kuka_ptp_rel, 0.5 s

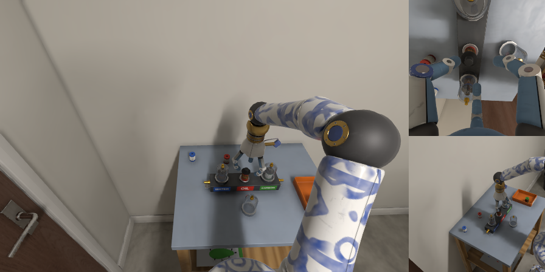R joints 34 33 39 98 -24 59 -142, 528 -42 146, -2 1 -100, -91 41 2, 62, tips 0 -39 146, 34 20 146, -34 19 146. Torso joints 576. Base. Camera 25 148 749, 76 -2 -66, -3 -100 0

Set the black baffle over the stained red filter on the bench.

PTP_REL {A1 -1.32, A2 2.23, A3 -0.53, A4 -3.14, A5 -0.82, A6 1.15, A7 -0.22}
GRIP(62.6)
